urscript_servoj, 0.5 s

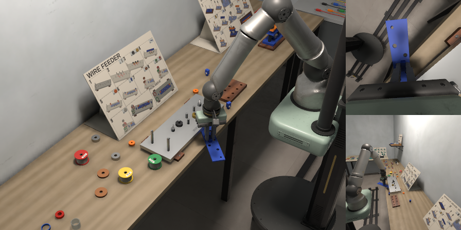R joints -59 34 -5 117 5 30 95, 298 372 28, 0 0 -100, 69 72 0, 13. Torso joints 502. Base. Camera -333 1532 1201, 44 -64 -63, -82 -57 0
servoj([-1.0316, 0.5912, -0.0811, 2.0393, 0.0939, 0.5156, 1.6507])
rq_move(224)
set_torso([0.502])
set_base([0.000, 0.000, 0.0000])

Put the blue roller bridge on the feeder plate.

servoj([-1.0416, 0.5545, -0.0234, 2.1119, 0.0275, 0.4746, 1.5176])
rq_move(255)
